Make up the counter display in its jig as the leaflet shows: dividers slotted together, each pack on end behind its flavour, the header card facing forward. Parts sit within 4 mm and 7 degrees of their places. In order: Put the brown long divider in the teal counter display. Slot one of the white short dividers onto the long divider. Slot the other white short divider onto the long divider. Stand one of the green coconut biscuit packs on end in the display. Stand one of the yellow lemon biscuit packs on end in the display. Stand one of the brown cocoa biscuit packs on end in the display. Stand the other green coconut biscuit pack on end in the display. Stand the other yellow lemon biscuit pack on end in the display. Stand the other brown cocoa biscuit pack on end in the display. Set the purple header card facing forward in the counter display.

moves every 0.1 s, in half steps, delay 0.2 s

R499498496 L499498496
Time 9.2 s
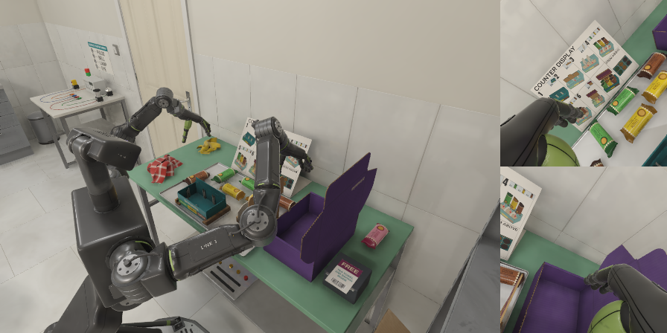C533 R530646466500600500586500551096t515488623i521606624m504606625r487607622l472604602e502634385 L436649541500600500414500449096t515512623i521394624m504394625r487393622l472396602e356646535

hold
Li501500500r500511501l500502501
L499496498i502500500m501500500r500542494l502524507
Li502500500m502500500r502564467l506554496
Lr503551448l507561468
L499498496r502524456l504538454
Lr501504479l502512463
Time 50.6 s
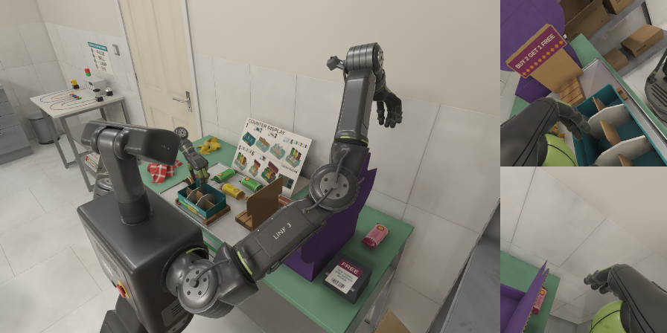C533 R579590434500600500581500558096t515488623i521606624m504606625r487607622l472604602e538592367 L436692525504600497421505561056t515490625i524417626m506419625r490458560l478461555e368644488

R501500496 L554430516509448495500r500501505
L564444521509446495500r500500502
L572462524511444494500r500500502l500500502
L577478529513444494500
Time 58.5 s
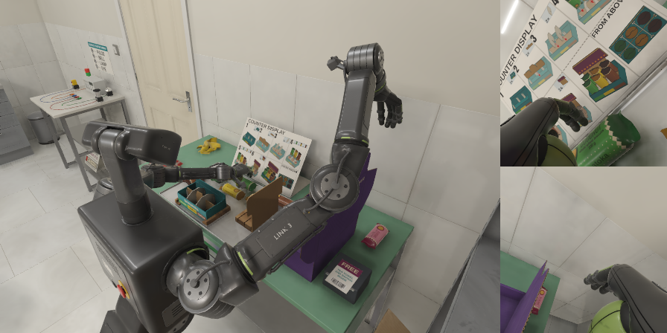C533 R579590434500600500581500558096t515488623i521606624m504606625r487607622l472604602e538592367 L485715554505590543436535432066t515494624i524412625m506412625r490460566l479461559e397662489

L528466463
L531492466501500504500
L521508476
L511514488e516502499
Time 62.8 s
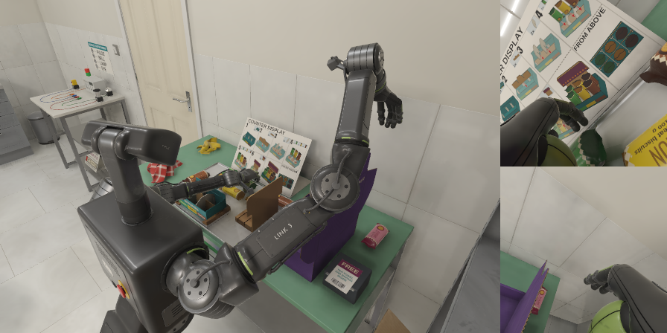C533 R579590434500600500581500558096t515488623i521606624m504606625r487607622l472604602e539592366 L494722548504590544435535433066t515494624i524412625m506412625r490460566l479461559e408681477

Lt500496500i500505500m500505500
Lt500496500i500505500m500505500
Lt500496500i500505500m500505500
Lt500501500i500499500m500502500
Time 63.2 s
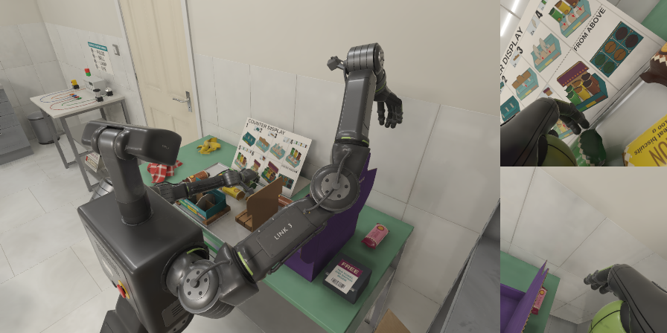C533 R579590434500600500581500558096t515488623i521606624m504606625r487607622l472604602e539592366 L494722548504590544435535433054t515488624i524419625m506419625r490460566l479461559e408681477

Lt501490499i499504500m500504499r500500499l500500499
Lt502478497i499510499m500509498r500500497l501500497
Lt502470494i499515498m499513496
L499496498r500500497
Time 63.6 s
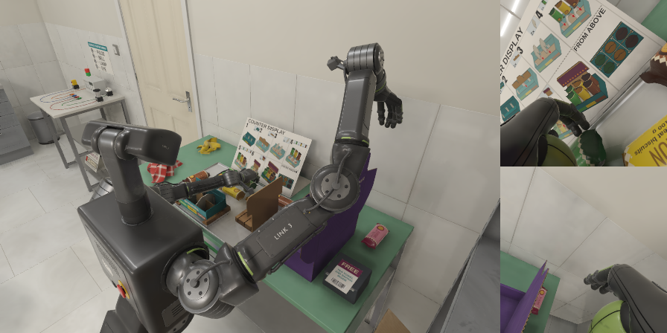C533 R579590434500600500581500558096t515488623i521606624m504606625r487607622l472604602e539592366 L494722548504590544435535433051t515487624i523420626m507421625r490460565l479461558e408681477

L499486498t502471494i499517497m499516496r500500497l501500498
L497474497l500500498
L492454496501498497500r500500497l500500498
L485436492502496493500t502470493r500500497l500500498
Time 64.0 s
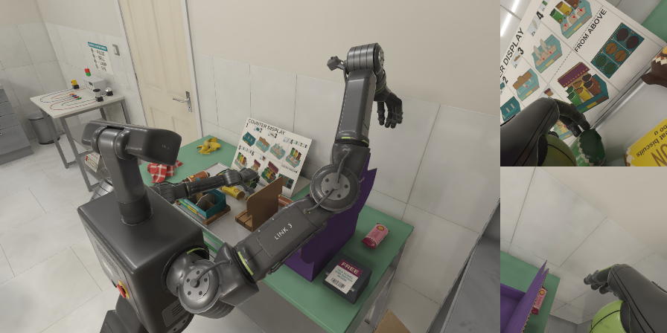C533 R579590434500600500581500558096t515488623i521606624m504606625r487607622l472604602e539592366 L494719548504590543435535432049t515486624i524421625m506422625r490460561l479461555e407680477

L469424483503490484500
L452420472504482475500m500514496r500499498l500499498e442506498
L438418466506476466500e432512491
L428418467506474460500
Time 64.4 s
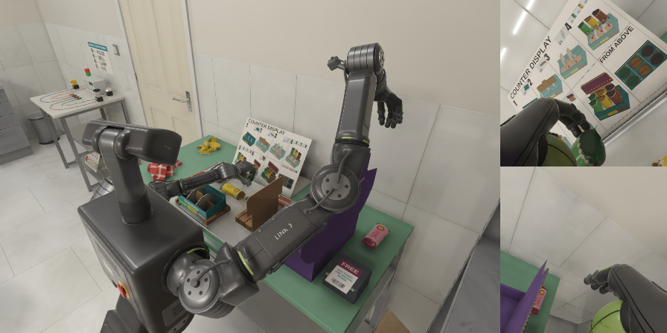C533 R579590434500600500581500558096t515488623i521606624m504606625r487607622l472604602e539592366 L490707546509589545443542430049t515486624i524421625m506422625r490460559l479461553e402680478

L423422473504470456500r500499499l500499499
L421424480504468454500
L422428486505466454500
L422432493505464454500r499499499l500499499
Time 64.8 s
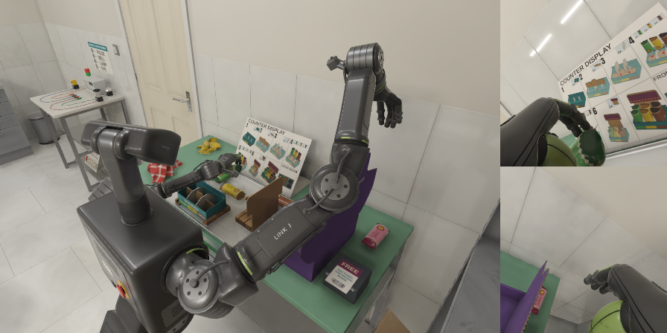C533 R579590434500600500581500558096t515488623i521606624m504606625r487607622l472604602e539592366 L474687540528580553478559422049t515486624i524421625m506422625r490459557l478459552e383684474

L423438497504462454500e480520473
L424444500503460453500e492522475
L425450504505458452500
L428458505505458454500
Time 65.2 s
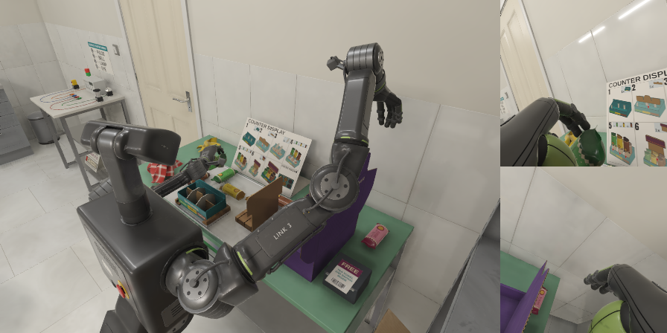C533 R579590434500600500581500558096t515488623i521606624m504606625r487607622l472604602e539592367 L457673539538567564521561424049t515486624i524421625m506422625r490458556l478458551e378689468

L432466506505456454500
L436474503505454454500
L442480496506454456500e544524479
L446486489506454456500e549522481
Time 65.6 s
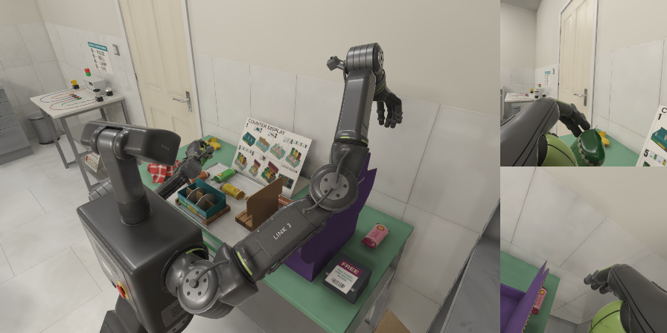C533 R579590434500600500581500558096t515488623i521606624m504606625r487607622l472604602e538592367 L443665541536551578563549439049t515486624i524421625m506422625r490458556l478458551e383695462

L451496479507452458500e556522477
L456504469507452459500e559522474
L464510455509452459500e559522467
L471516446510454461500e566524457
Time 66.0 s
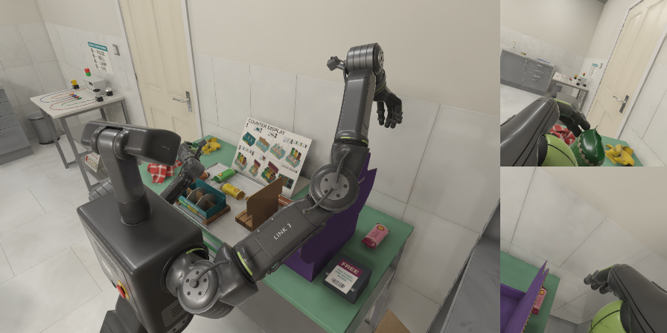C533 R579590434500600500581500558096t515488623i521606624m504606625r487607622l472604602e538592367 L431663538521537590591526468049t515486624i524421625m506422625r490458556l478458551e393700456

L480522448510460467500e561520456
L490526457506468475500
L500524475503480484500
L503516490502490493500
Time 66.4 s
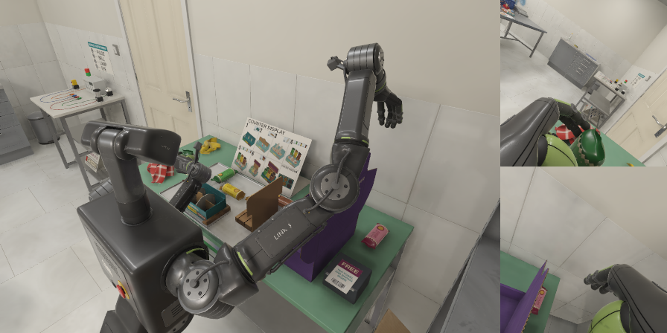C533 R579590434500600500581500558096t515488623i521606624m504606625r487607622l472604602e538592367 L426667528502528596600503497049t515486624i524421625m506422625r490458556l478458551e404705448

L502508499501496497500
hold
hold
hold
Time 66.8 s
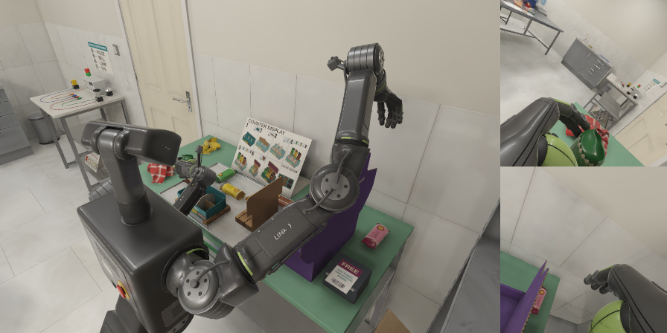C533 R579590434500600500581500558096t515488623i521606624m504606625r487607622l472604602e538592367 L426670527498527596600499502049t515486624i524421625m506422625r490458556l478458551e406705446

L503500501496496501500
L506504504490494501500
L511510507486492503500
L511516509488492502500
L509514508492494501500
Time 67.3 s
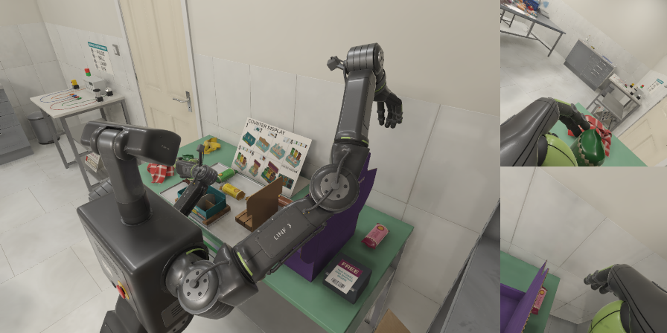C533 R579590434500600500581500558096t515488623i521606624m504606625r487607622l472604602e538592367 L427671528495532595600500505049t515486624i524421625m506422625r490458556l478458551e410704448

L504508505
L501502502
hold
L499498498
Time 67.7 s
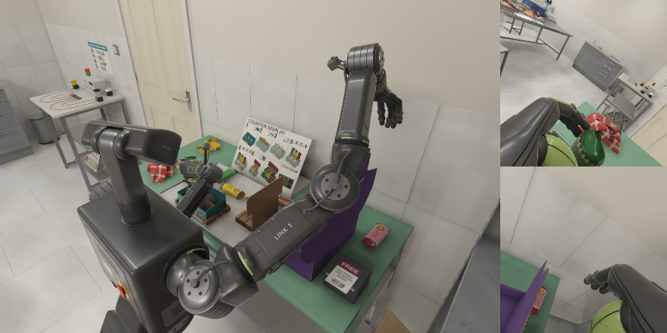C533 R579590434500600500581500558096t515488623i521606624m504606625r487607622l472604602e538592367 L429674530491537593600502509049t515486624i524421625m506422625r490458556l478458551e413703448

hold
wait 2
L499502498
L499508496502498499500
L499516496
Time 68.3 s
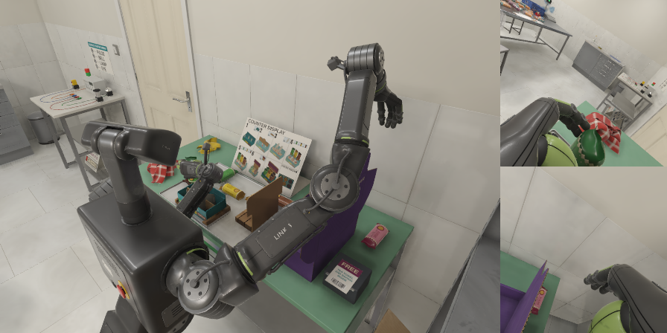C533 R579590434500600500581500558096t515488623i521606624m504606625r487607622l472604602e538592367 L429674530491537593600502509049t515486624i524421625m506422625r490458556l478458551e413703448

L499526498
L497532499
L497534497502504499500
L495530497502514499500
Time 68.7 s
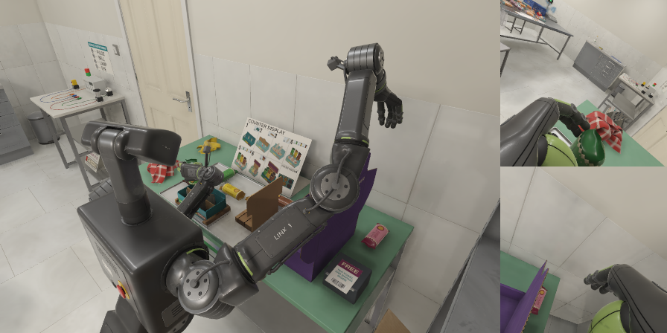C533 R579590434500600500581500558096t515488623i521606624m504606625r487607622l472604602e538592367 L429679530491536593600501510049t515486624i524421625m506422625r490458556l478458551e411705445

L491528499500526500500e445514481
L489522499500538500500e423514478
L489518499500544500500e413512474
L489520499500540500500
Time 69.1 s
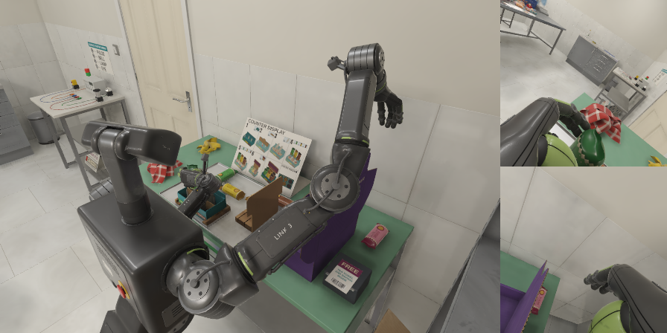C533 R580590434500600500581500558096t515488623i521606624m504606625r487607622l472604602e538592366 L429686530504536593600501496049t515486624i524421625m506422625r490458556l478458551e400708440

L491524499500532500500
L496528499500520500500
L497528499
L499522498
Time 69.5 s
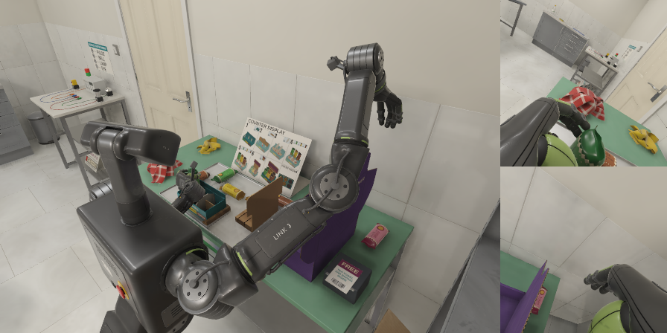C533 R579590434500600500581500558096t515488623i521606624m504606625r487607622l472604602e538592367 L428692530529536589595501469049t515486624i524421625m506422625r490458556l478458551e385709435

L499512498
L499508498500500500500
hold
hold
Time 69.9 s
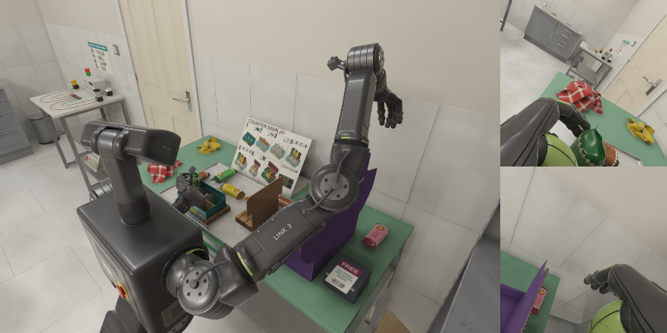C533 R579590434500600500581500558096t515488623i521606624m504606625r487607622l472604602e538592367 L428695530530535589594501467049t515486624i525421625m507422625r490458556l478458551e384709434

hold
L497504499
L499504496500500500500
hold
hold
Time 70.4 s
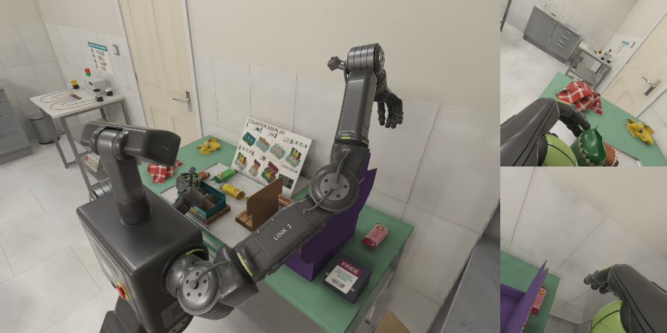C533 R580590434500600500581500558096t515488623i521606624m504606625r487607622l472604602e538592367 L428695529530535589594502467049t515486624i525421625m507422625r490458556l478458551e384709433

hold
L498502501t501485498i498508499m500507498
Lt499500500i500501500m500501500
L497500499t500502500i500498500m500498500
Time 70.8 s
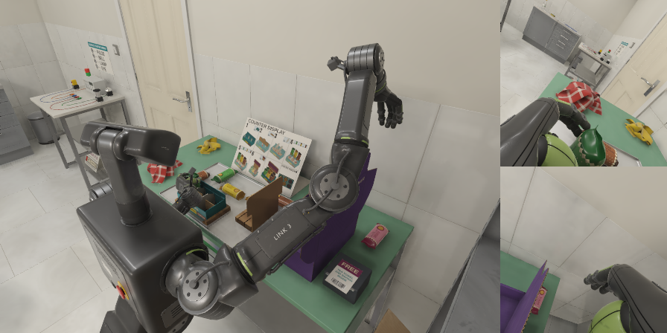C533 R579590434500600500581500558096t515488623i521606624m504606625r487607622l472604602e538592367 L428695529530534589594502467049t515486624i525421625m507422625r490458556l478458551e384709433

L497498499500500500500t500503500i501495500m500496500
L499496496t500505500i500493500m500493500r500501502l500501501
Lt500504500i499496500m499495500r501503503l501503503
Lt500501500i499499500r500501506l500501504
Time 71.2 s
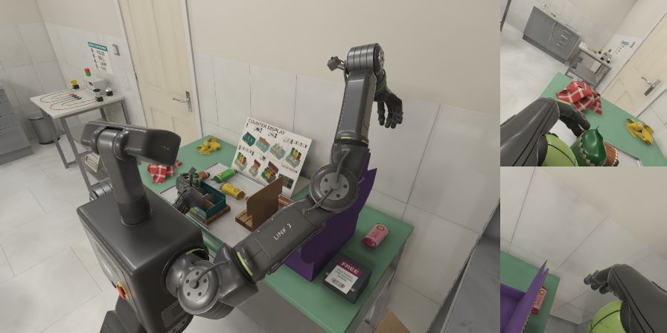C533 R579590434500600500581500558096t515488623i521606624m504606625r487607622l472604602e538592367 L428695529530535589594502467056t515489624i525418625m507419625r490458556l478458551e384709433

L499494498l500501503
L499488498r500500504l500499504e499496509
L497480499r500500502l501501504
L497464499r500500502l501501504
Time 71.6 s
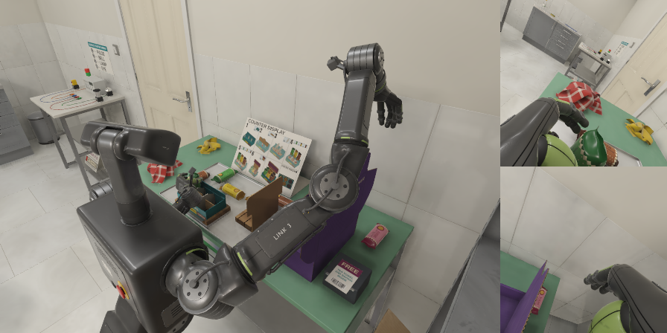C533 R579590434500600500581500558096t515488623i521606624m504606625r487607622l472604602e538592367 L428695529530534589594502467061t515492624i524415625m506415625r490460562l478460555e384709434

L499450498r500500502
L502438499501502502500r500500502
L508434499499508503500e513490538
L521444499494518506500r500500501
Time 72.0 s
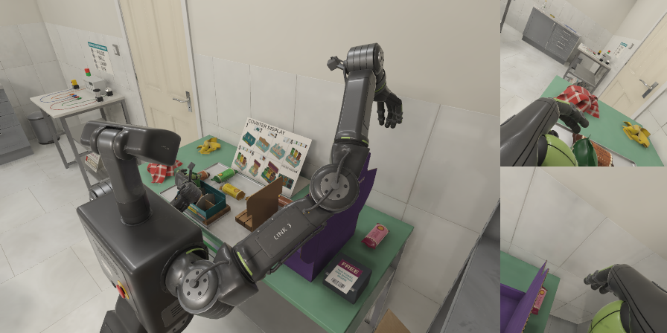C533 R579590434500600500581500558096t515488623i521606624m504606625r487607622l472604602e539592367 L428688529530534589594502467061t515491624i524415625m506415625r490460564l479461559e385708436

L534462501490528514500
L545482502486538520500
L556494502484548520500e482478542
L560498503482552521500e480474547
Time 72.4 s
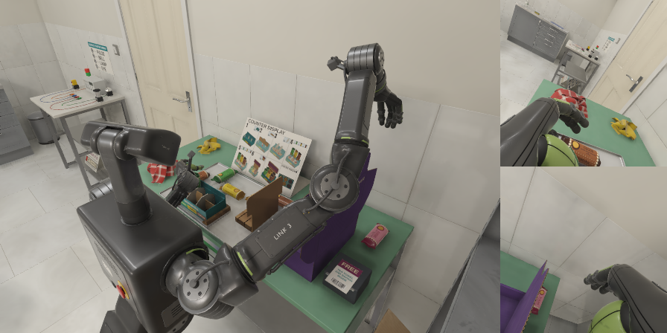C533 R579590434500600500581500558096t515488623i521606624m504606625r487607622l472604602e538592367 L435677529541542581588507452061t515491624i524415625m506415625r490460566l479461559e387705446

L562498502482552523500e488472551
L562500502482552521500e492468551
L559502501482550521500
L558502502482550521500
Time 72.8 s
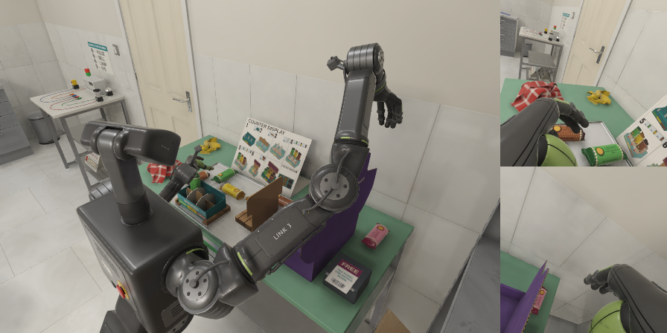C533 R579590434500600500581500558096t515488623i521606624m504606625r487607622l472604602e538592367 L449678529558560555562511422061t515491624i524415625m506415625r490460566l479461559e384699456

L560502503482552521500
L560506503481552519500
L560510503481552519500
L563514504483552518500
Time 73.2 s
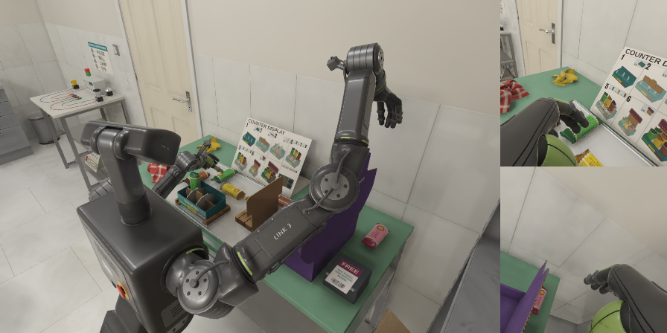C533 R579590434500600500581500558096t515488623i521606624m504606625r487607622l472604602e538592367 L460679528562574526532507405061t515491624i524415625m506415625r490460566l479461559e385693465

L565520504483552518500
L566526503484552520500
L569532504484554520500
L571540503483552518500
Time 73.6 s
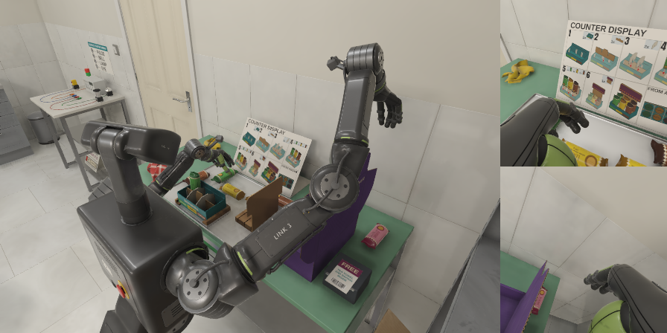C533 R579590434500600500581500558096t515488623i521606624m504606625r487607622l472604602e539592367 L475684528552585488488493401061t515491624i524415625m506415625r490460566l479461559e394683476

L569546504483550518500
L565550504485548518500
L560552503489544516500
L551556500492536513500
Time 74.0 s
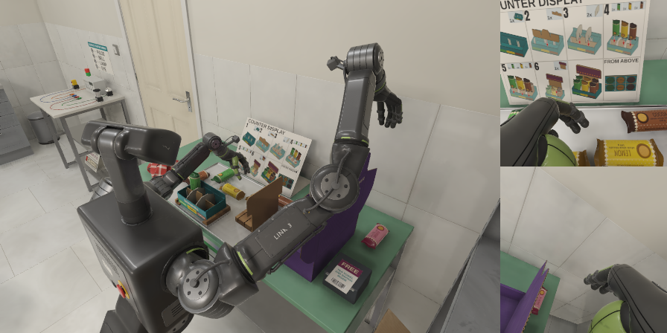C533 R579590434500600500581500558096t515488623i521606624m504606625r487607622l472604602e539592366 L489694529529587461454477414061t515491624i524415625m506415625r490460566l479461559e411673482

L542558499493528511500
L524548496496518508500
L509530495499508504500
L499516496501502502500
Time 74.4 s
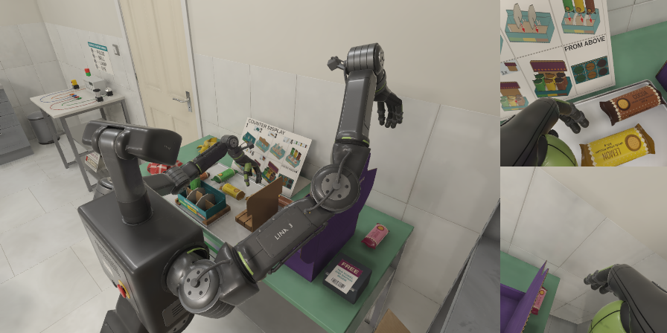C533 R580590434500600500581500558096t515488623i521606624m504606625r487607622l472604602e539592366 L499706529509586449436466431061t515491624i524415625m506415625r490460566l479461559e427663482

hold
hold
hold
hold
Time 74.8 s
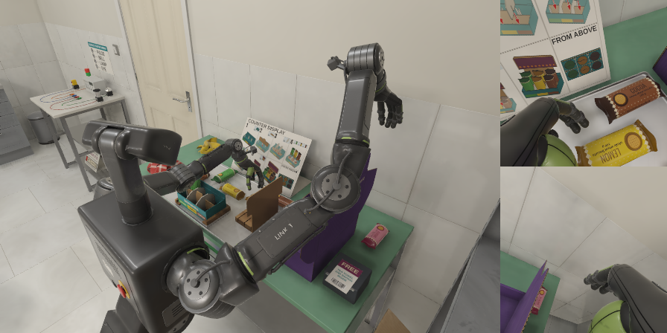C533 R579590434500600500581500558096t515488623i521606624m504606625r487607622l472604602e539592366 L499709529507586449435465432061t515491624i524415625m506415625r490460566l479461559e428662481

hold
L499498496
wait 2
L496506495501498497500t500502500i500497500m500498500
L494516494m500497500
L491530492504498499500t500502500
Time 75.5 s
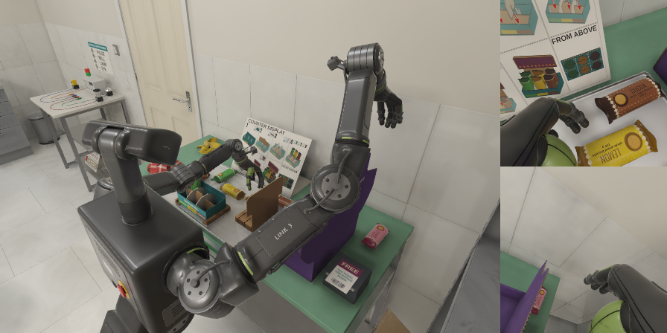C533 R579590434500600500581500558096t515488623i521606624m504606625r487607622l472604602e539592366 L499709529507586449435465432061t515491624i524415625m506415625r490460566l479461559e428664481

L489538491504498499500m500499500
L488540489
L490534491
L493524492
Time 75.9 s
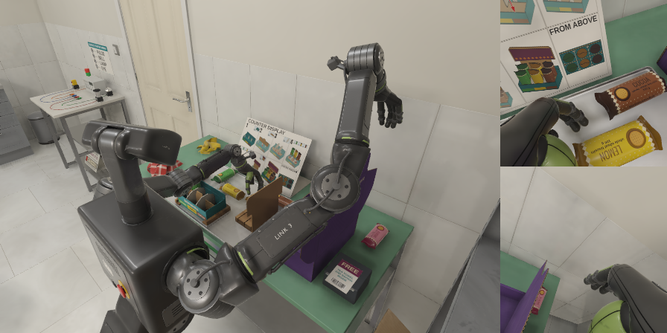C533 R579590434500600500581500558096t515488623i521606624m504606625r487607622l472604602e539592366 L498717527508587451436467430066t515493624i524413625m506413625r490460566l479461559e424670479

L496514493
hold
hold
hold
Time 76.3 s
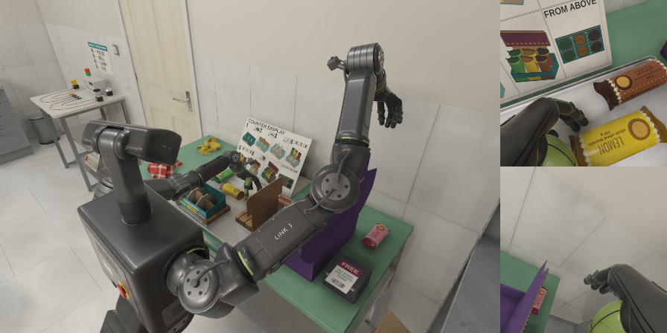C533 R579590434500600500581500558096t515488623i521606624m504606625r487607622l472604602e539592366 L497722526509587451436467430066t515493624i524413625m506413625r490460566l479461559e424672479

hold
Lt500495500i500505500m500505500
hold
Li500505500m500505500
Lt500496500i500505500m500505500
Lt500496500i500505500m500505500
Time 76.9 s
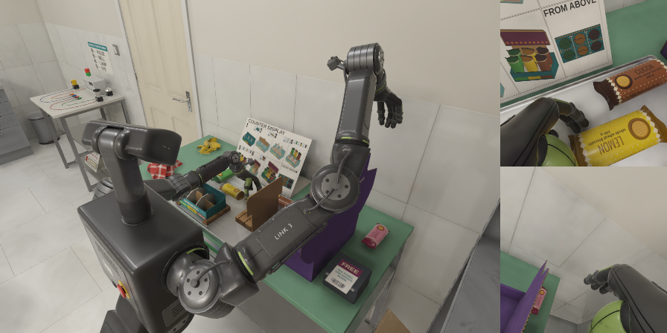C533 R579590434500600500581500558096t515488623i521606624m504606625r487607622l472604602e539592366 L497722526509587451436467430059t515490625i524416625m506416625r490460566l479461559e424672479

Li500501500m500505500
Lt500501500i500499500m500502500
Lt500490499i499505500m500504499r500500499l500500499
Lt501478497i499511499m500509498r500500497l500500497
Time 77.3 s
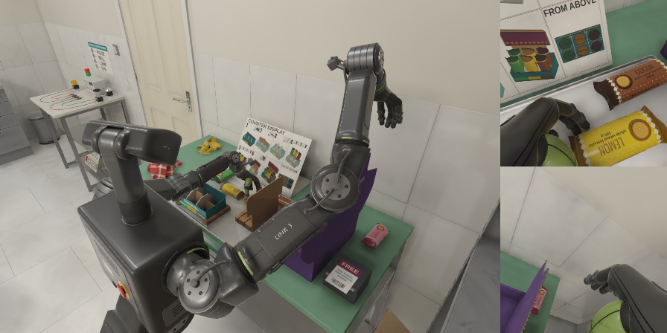C533 R579590434500600500581500558096t515488623i521606624m504606625r487607622l472604602e539592366 L497722526509587451436467430054t515489625i524419625m506421625r490460566l479461559e424672479

Lt502470494i499515498m500513496l501500497
L497496497r500500497
L497488497t502470493i499516497m500515496r500500497l501499497
L497478499
L495458497504502499500r500500497
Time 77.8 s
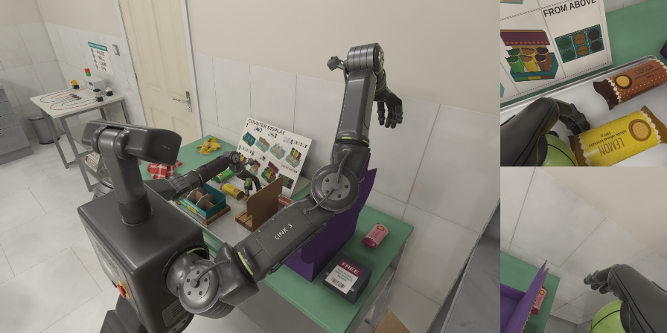C533 R579590434500600500581500558096t515488623i521606624m504606625r487607622l472604602e539592366 L497722526509587451436467430049t515486624i524421625m506422625r490460562l479461556e423672479

L492438494506506498500r500499497l500500498
L482422491514512497500
L471414489522520497500
L459410484532528494500t503470493r500499498l500499498
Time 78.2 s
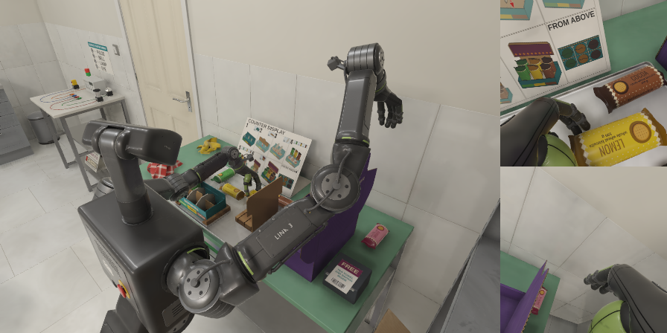C533 R579590434500600500581500558096t515488623i521606624m504606625r487607622l472604602e539592366 L496712526508588454434470431049t515486625i524421625m507422625r490460559l479460553e419672480

L451410481537534492500
L445414481542538492500e427496514
L445420481544538493500t504470493r499499499l500499499
L444430479544540493500
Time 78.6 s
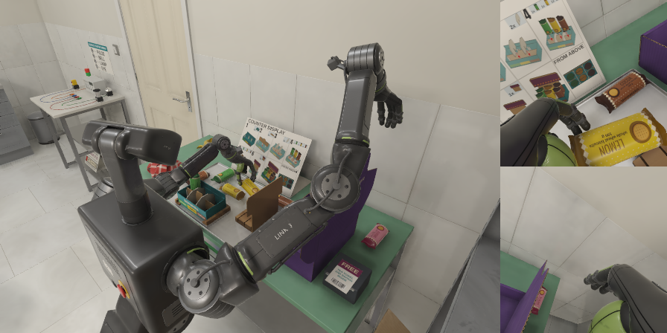C533 R579590434500600500581500558096t515488623i521606624m504606625r487607622l472604602e539592366 L487693524505597477419490442049t515486625i524421625m507422625r490459557l479459551e404673483

L442438479544540492500
L442446479544540492500
L442454479544540492500
L442462479545540491500
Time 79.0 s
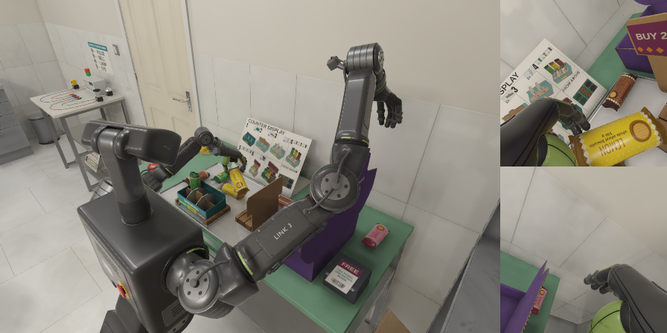C533 R579590434500600500581500558096t515488623i521606624m504606625r487607622l472604602e539592366 L475679521508599509406511469049t516486625i524421625m507423625r490458556l478458551e387672483

L441468482544540492500
L441474482544540493500
L441480482546538493500
L441486482544538492500e414496453
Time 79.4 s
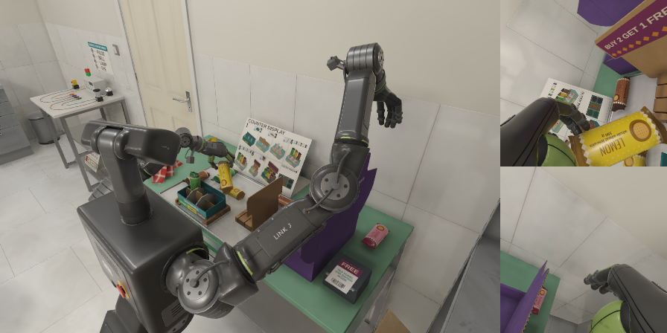C533 R579590434500600500581500558096t515488623i521606624m504606625r487607622l472604602e538592366 L463671518522590538402522504049t516486625i524421625m507423625r490458556l478458551e367669478

L441490482544540492500e431510447
L442494484546540493500e450528441
L442496484546538493500e471544438
L442498486544538493500e485550442
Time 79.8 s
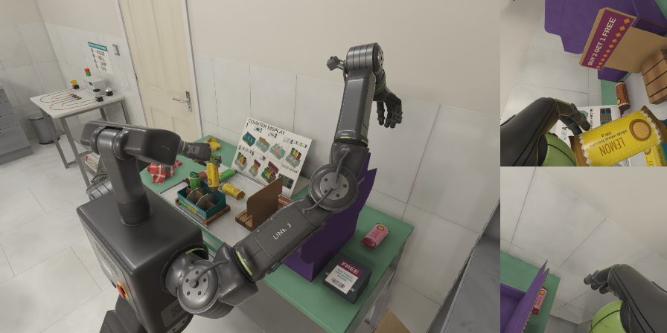C533 R579590434500600500581500558096t515488623i521606624m504606625r487607622l472604602e538592367 L451668515541571557411520540049t516486625i524421625m507423625r490458556l478458551e351671467

L443502488542538494500
L456508494536532494500
L472512499528524495500
L486514503516514497500
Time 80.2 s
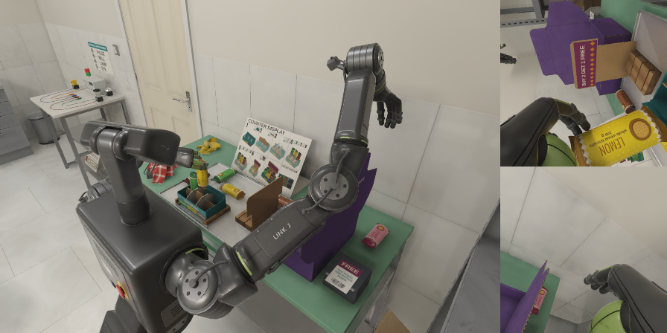C533 R579590434500600500581500558096t515488623i521606624m504606625r487607622l472604602e538592367 L439667513562548562427506568049t516486625i524421625m507423625r490458556l478458551e349681455

L497510503506506500500
L503504501
hold
L499498498
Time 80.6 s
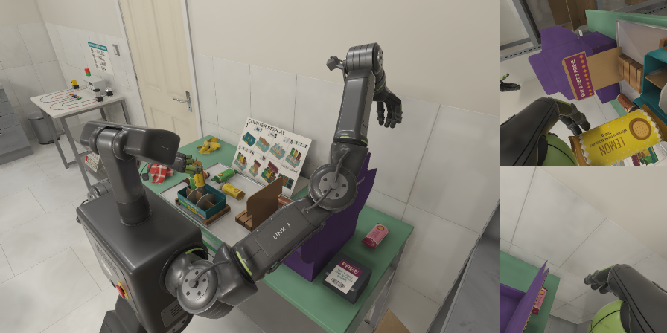C533 R579590434500600500581500558096t515488623i521606624m504606625r487607622l472604602e538592367 L437669514568540561433500575049t517486625i524421625m507423625r490458556l478458551e350684454

hold
hold
L504500501501498502500
L510504505503496503500t501470493i498515498m499514497r500499500
L516510509504494505500
